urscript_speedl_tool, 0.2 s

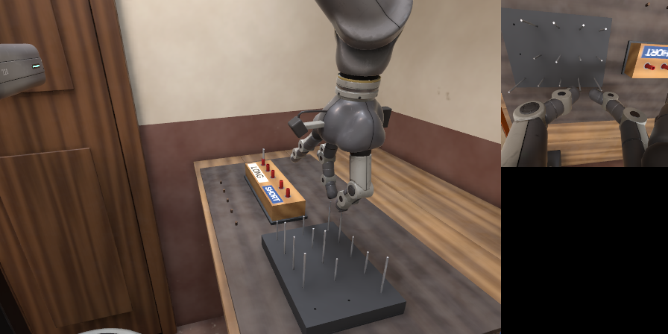R 146 254 459, -3 99 12, -25 -12 96, 13, tips 0 -19 176, 30 125 157, 0 17 178, -30 125 157. Camera 397, -1 40 92, 100 3 0

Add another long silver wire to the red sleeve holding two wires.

speedl(in_tool([-0.022, -0.239, -0.020, 0.00, 0.00, 0.00]), a=5)
rq_move(233)
set_thumb([0.000, 0.000, 0.000])
set_index([0.000, 0.000, 0.000])
set_middle([0.000, 0.000, 0.000])
set_ring([0.000, 0.000, 0.000])
